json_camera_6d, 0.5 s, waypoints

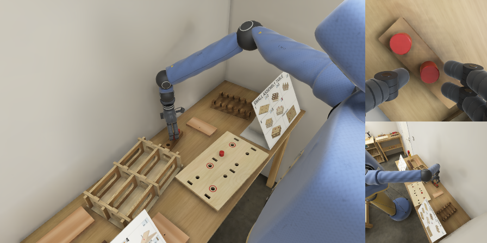R -60 68 1449, 7 78 62, 27 58 -77, 42, tips 0 -33 176, 15 31 178, -15 31 178. Base. Camera 1083, -5 -74 -67
{"arm": {"position": [-0.060, 0.068, 1.449], "rotation": [0.960, -0.222, 0.170, 0.270, 0.583, -0.766], "gripper": 0.042, "thumb": [0.000, -0.033, 0.176], "index": [0.015, 0.031, 0.178], "middle": [-0.015, 0.031, 0.178]}, "base": [0.000, 0.000, 0.000]}

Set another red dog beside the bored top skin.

{"arm": {"position": [-0.059, 0.078, 1.458], "rotation": [0.962, -0.218, 0.163, 0.264, 0.592, -0.761], "gripper": 0.041, "thumb": [0.000, -0.033, 0.176], "index": [0.015, 0.032, 0.178], "middle": [-0.015, 0.031, 0.178]}, "base": [0.000, 0.000, 0.000]}
